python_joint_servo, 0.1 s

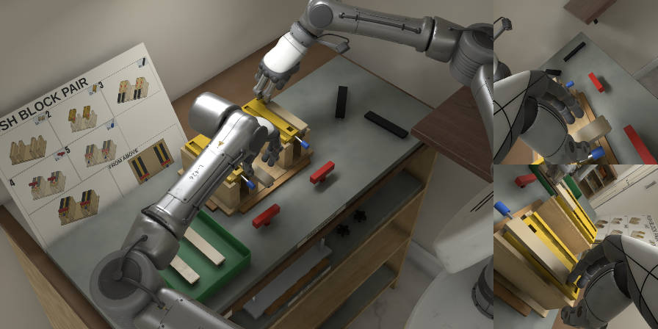R joints 77 65 -64 80 118 -63 -68, 749 -296 146, 30 -1 -95, 2 100 0, 35, tips 14 25 134, 26 76 135, 7 77 136, -11 43 71. L joints 81 32 -59 100 92 -66 -10, 601 -101 151, 4 0 -100, 2 100 0, 34, tips 14 -25 134, 25 -76 136, 7 -76 136, -11 -43 71. Torso joints 646. Base. Camera -17 533 1127, 48 -47 -74, -70 -71 -1
right.servo_j([1.351, 1.132, -1.125, 1.403, 2.062, -1.096, -1.183])
right.gripper.move(0.035)
right.move_thumb(0.014, 0.025, 0.134)
right.move_index(0.026, 0.076, 0.135)
right.move_middle(0.007, 0.077, 0.136)
right.move_ring(-0.011, 0.043, 0.071)
left.servo_j([1.413, 0.563, -1.030, 1.747, 1.599, -1.144, -0.169])
left.gripper.move(0.034)
left.move_thumb(0.014, -0.025, 0.134)
left.move_index(0.025, -0.076, 0.136)
left.move_middle(0.007, -0.076, 0.136)
left.move_ring(-0.011, -0.043, 0.071)
torso.move(0.646)
base.move(0.000, 0.000, 0.000)

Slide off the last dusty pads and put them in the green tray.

right.servo_j([1.327, 1.246, -1.142, 1.606, 2.069, -1.025, -1.108])
right.move_ring(-0.011, 0.044, 0.071)
left.servo_j([1.389, 0.570, -1.040, 1.776, 1.606, -1.134, -0.150])
left.gripper.move(0.035)
left.move_index(0.025, -0.076, 0.135)
left.move_ring(-0.011, -0.044, 0.070)
torso.move(0.645)
